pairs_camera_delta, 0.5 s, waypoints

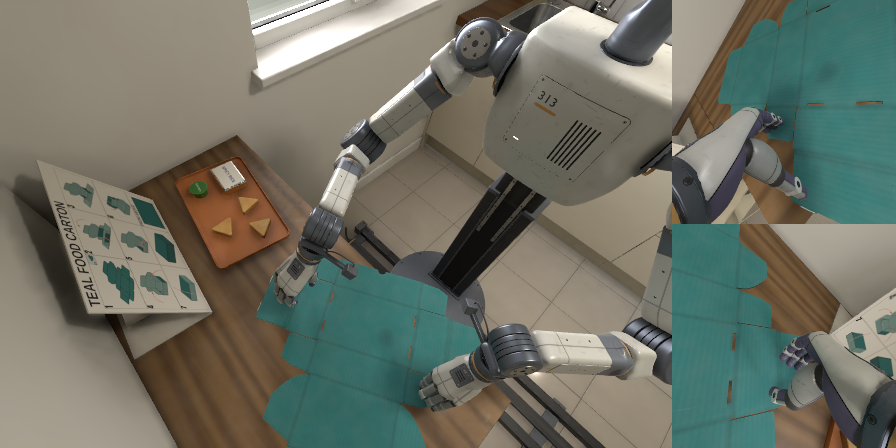R -83 167 844, 5 43 90, -73 63 -26, 44, tips 15 19 124, 21 79 125, 4 76 125, -12 77 122, -28 79 109. L 250 345 759, 20 48 85, 91 -42 2, 96, tips 15 12 123, 21 -106 124, 4 -107 125, -13 -107 122, -28 -104 102. Base. Camera 1724, 4 -54 -84

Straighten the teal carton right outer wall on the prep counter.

R: position x=-42 y=+66 z=-30 rotation rx=+0.7 ry=-15.0 rz=-26.2 grip=+1 thumb thumb_x=+0 thumb_y=-1 thumb_z=+0 index index_x=+0 index_y=-2 index_z=+0 middle middle_x=+0 middle_y=+0 middle_z=+0 ring ring_x=+0 ring_y=+0 ring_z=+0 little little_x=+0 little_y=+1 little_z=+0 | L: position x=+0 y=+1 z=+2 rotation rx=+0.3 ry=+0.4 rz=-0.2 thumb thumb_x=+0 thumb_y=+0 thumb_z=+0 middle middle_x=+0 middle_y=+0 middle_z=+1 | base forward=+0 left=+0 turn_left=+0.0
